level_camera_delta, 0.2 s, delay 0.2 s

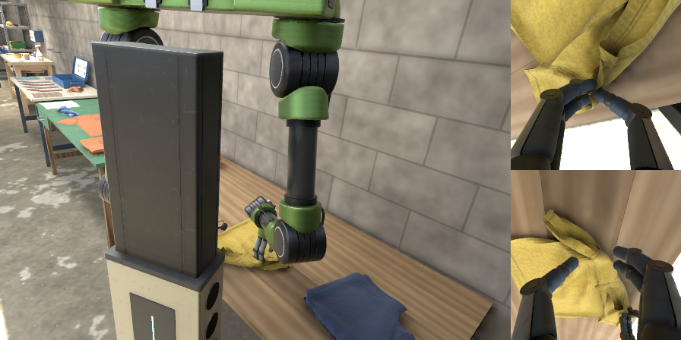R 94 767 1006, 1 100 3, -58 3 -81, 50, tips 0 -34 146, 12 33 147, -12 33 147. L -130 818 1069, 8 97 22, 22 20 -96, 0, tips 0 4 141, 12 -7 144, -12 -7 145. Base. Camera 850, 3 39 92, 100 -7 0

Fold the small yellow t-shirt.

R471505513497496501501t500500500i500500500m500501500 L500500500t500482490i500516492m500517492 B500500500
